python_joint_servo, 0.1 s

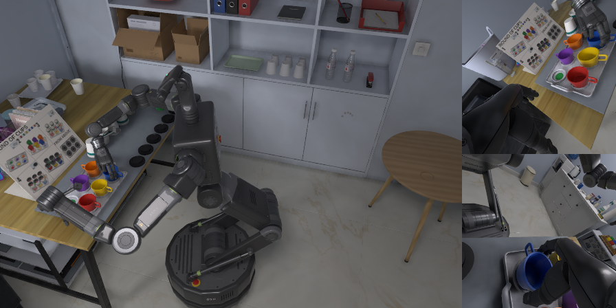R joints 84 39 -92 84 119 -70 -81, 467 -123 811, 2 1 -100, -45 89 0, 81, tips 15 -1 124, 23 95 126, 6 94 126, -10 42 58, -22 41 53. L joints 66 45 -40 86 80 -81 -21, 569 249 935, 0 0 -100, -65 76 0, 96, tips 15 12 123, 21 -106 124, 4 -106 125, -13 -107 122, -28 -104 102. Torso joints 237. Base. Camera -85 1235 2094, -3 -75 -66, -100 5 -1
right.servo_j([1.465, 0.673, -1.598, 1.460, 2.073, -1.219, -1.414])
right.gripper.move(0.081)
right.move_thumb(0.015, -0.001, 0.124)
right.move_index(0.023, 0.095, 0.126)
right.move_middle(0.006, 0.094, 0.126)
right.move_ring(-0.010, 0.042, 0.058)
right.move_little(-0.022, 0.041, 0.053)
left.servo_j([1.153, 0.782, -0.691, 1.497, 1.388, -1.409, -0.375])
left.gripper.move(0.096)
left.move_thumb(0.015, 0.012, 0.123)
left.move_index(0.021, -0.106, 0.124)
left.move_middle(0.004, -0.106, 0.125)
left.move_ring(-0.013, -0.107, 0.122)
left.move_little(-0.028, -0.104, 0.102)
torso.move(0.237)
base.move(0.000, 0.000, 0.000)

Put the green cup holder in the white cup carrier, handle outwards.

right.gripper.move(0.089)
right.move_thumb(0.015, -0.006, 0.124)
right.move_index(0.023, 0.099, 0.125)
right.move_middle(0.006, 0.099, 0.126)
right.move_ring(-0.010, 0.041, 0.065)
right.move_little(-0.022, 0.040, 0.055)
